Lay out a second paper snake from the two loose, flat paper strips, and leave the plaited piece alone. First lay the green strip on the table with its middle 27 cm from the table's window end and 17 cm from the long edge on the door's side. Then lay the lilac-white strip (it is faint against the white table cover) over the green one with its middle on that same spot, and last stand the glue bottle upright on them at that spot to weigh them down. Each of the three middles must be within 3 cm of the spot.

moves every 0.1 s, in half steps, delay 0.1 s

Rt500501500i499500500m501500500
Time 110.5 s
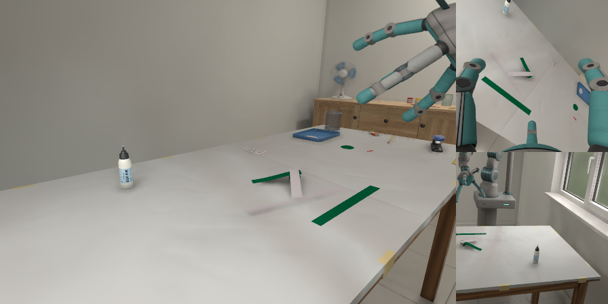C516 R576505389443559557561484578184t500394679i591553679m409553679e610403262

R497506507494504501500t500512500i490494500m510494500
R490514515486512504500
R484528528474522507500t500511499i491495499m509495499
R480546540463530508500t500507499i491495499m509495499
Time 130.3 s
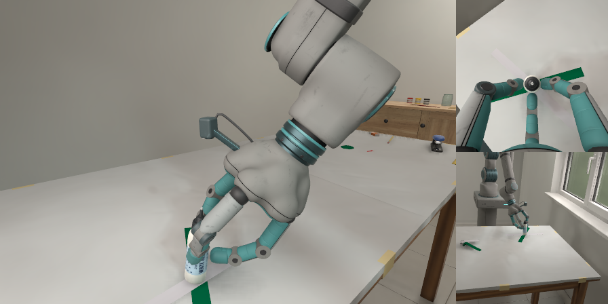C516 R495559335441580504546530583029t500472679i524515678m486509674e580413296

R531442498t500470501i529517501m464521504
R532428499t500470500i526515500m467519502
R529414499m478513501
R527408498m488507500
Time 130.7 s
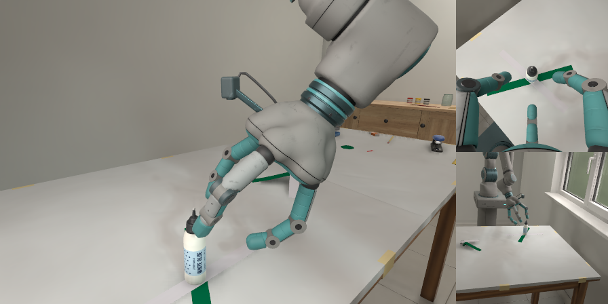C516 R502546334440580504546530583098t500440680i552530679m452528679e592406287

R525408499
R521426499
R513450499
R507476500
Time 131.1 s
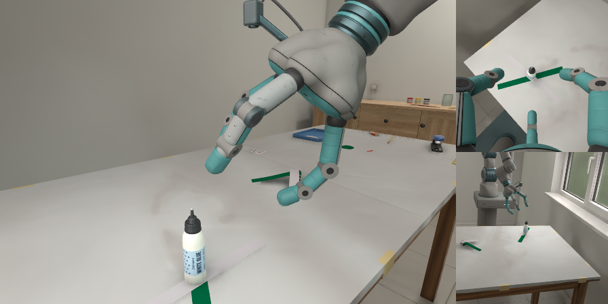C516 R508526334440580504546530583119t500430679i560535679m440535679e608401275

R503492501
hold
hold
hold
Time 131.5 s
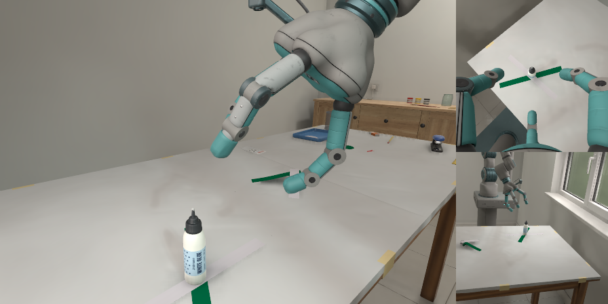C516 R509523334440580504546530583119t500430679i560535679m440535679e610401273

hold
hold
hold
hold
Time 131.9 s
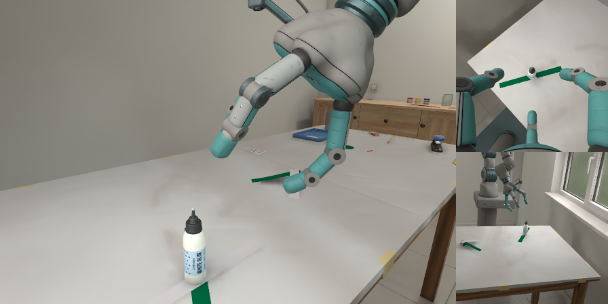C516 R509523334441580504546530583119t500430679i560535679m440535679e610401273

hold
hold
hold
hold
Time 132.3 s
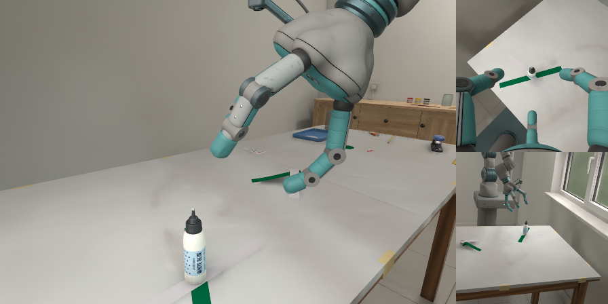C516 R509523334441580504546530583119t500430679i560535679m440535679e610401273

done
